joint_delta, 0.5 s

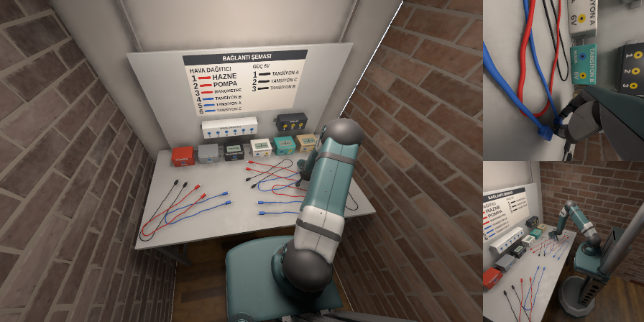R joints 30 54 112 -39 -55, 562 -307 15, 13 -64 -75, 98 20 0, 1, tips 15 35 124, 17 58 126, 7 44 63. Torso joints 724. Base. Head -7 50. Camera 16 163 811, 64 -8 -77, -12 -99 0

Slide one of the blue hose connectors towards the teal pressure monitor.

R461467571462499499t502508498i500490497m500501499 B500500500
